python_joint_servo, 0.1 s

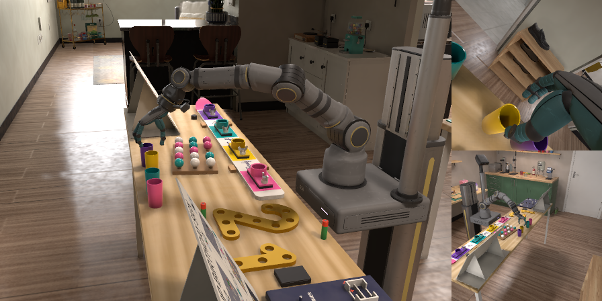R joints -7 48 -49 63 59 53 -44, 641 -154 107, 0 0 -100, 100 -3 0, 50, tips 13 8 105, 18 70 105, 3 70 105. Torso joints 429. Base. Camera 785 1143 589, -26 -89 -36, -96 27 2
arm.servo_j([-0.126, 0.837, -0.853, 1.104, 1.036, 0.928, -0.766])
arm.gripper.move(0.050)
arm.move_thumb(0.013, 0.008, 0.105)
arm.move_index(0.018, 0.070, 0.105)
arm.move_middle(0.003, 0.070, 0.105)
torso.move(0.429)
base.move(0.000, 0.000, 0.000)

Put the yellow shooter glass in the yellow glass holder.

arm.servo_j([-0.126, 0.843, -0.840, 1.128, 1.048, 0.901, -0.788])
arm.move_thumb(0.013, 0.008, 0.104)
